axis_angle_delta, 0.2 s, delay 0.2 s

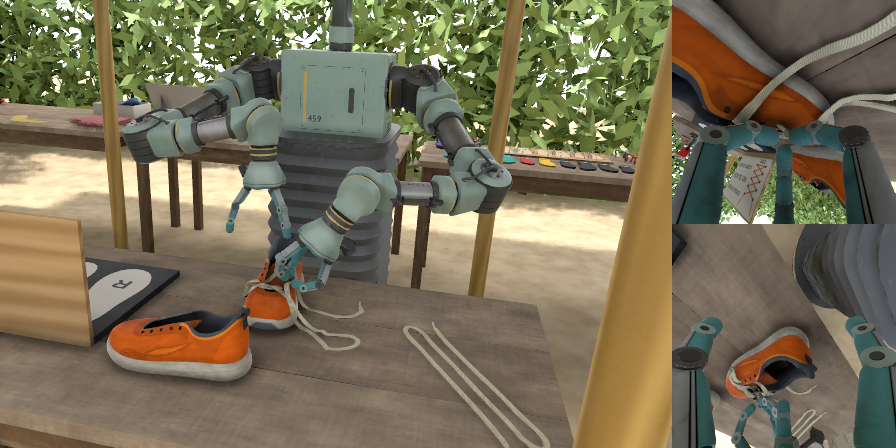R 356 -83 128, 5 7 -100, -39 92 4, 142, tips 0 -82 146, 71 41 146, -71 40 147. L 509 16 70, 16 -56 -81, 22 82 -52, 14, tips 0 15 133, 13 -8 132, -13 -7 133. Base. Camera 1478 313 535, -93 -19 -32, -22 97 5

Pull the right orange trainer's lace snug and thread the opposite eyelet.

right position: 0.0 0.0 0.0; thumb: 0.0 0.0 0.0; index: 0.0 0.0 0.0; middle: 0.0 0.0 0.0
left position: 0.3 0.9 2.0; gripper: 1.4; thumb: 0.0 0.0 0.0; index: 0.0 0.0 0.0; middle: 0.0 0.0 0.0
base: 0.0 0.0 0.0
